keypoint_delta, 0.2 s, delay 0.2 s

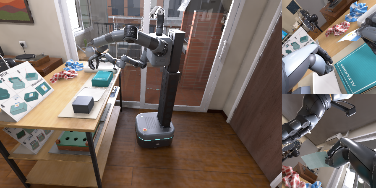R -384 454 1367, -93 31 22, -32 -95 0, 0, tips 16 39 123, 24 54 125, 6 51 125, -13 47 121. L -391 485 1230, 7 100 0, 100 -7 -5, 5, tips 17 -36 123, 24 -57 124, 6 -58 125, -14 -58 121. Base. Camera 679, 2 52 85, 100 -4 0

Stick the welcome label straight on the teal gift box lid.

R536534435532501573529502571t500504499i500498500m500497499r500500500 L487522524511498495503500505t500500500i500500500m500500500r500499500 B500500500
